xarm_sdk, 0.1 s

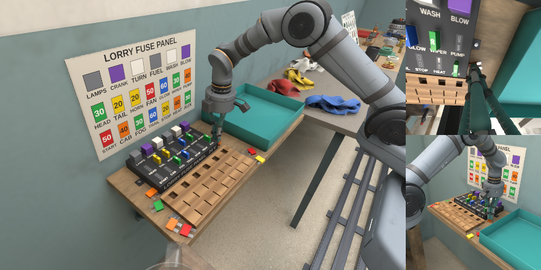R 638 -23 25, -1 0 -100, 82 -58 -1, 2. Base. Camera 265 519 542, 50 -62 -61, -76 -65 3
arm.set_servo_cartesian([638.3, -23.3, 24.7, -179.6, 0.0, 54.7])
arm.set_gripper_position(12)
base.move(0.0, 0.0, 0.0)

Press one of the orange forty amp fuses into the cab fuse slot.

arm.set_servo_cartesian([638.3, -23.3, 21.7, -179.6, 0.0, 54.7])
arm.set_gripper_position(0)
base.move(0.0, -0.2, 0.0)
